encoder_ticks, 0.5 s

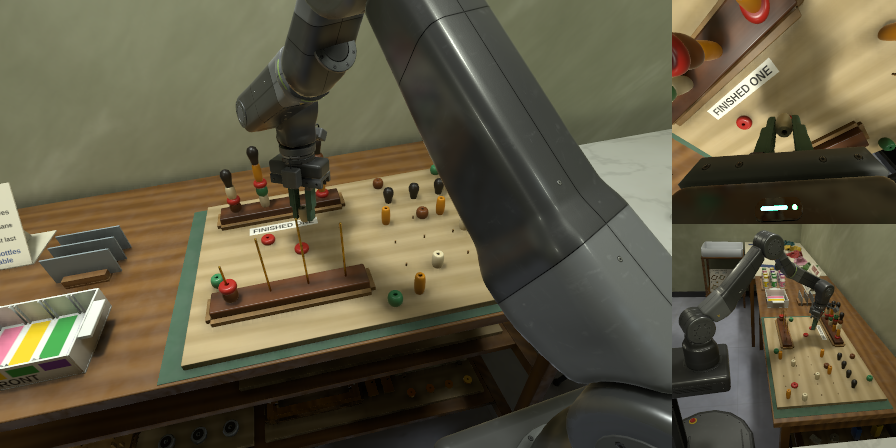R joints -21 56 62 7 66 55, 640 179 86, -11 8 -99, -60 -80 0, 22. Torso joints 472. Base. Camera 16 243 533, 77 -16 -61, -27 -96 -9
1809,2688,2755,2128,2796,2671,22,472,0,0,2048

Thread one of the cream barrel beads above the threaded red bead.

1675,2619,2817,2124,2811,2602,18,472,0,0,2048
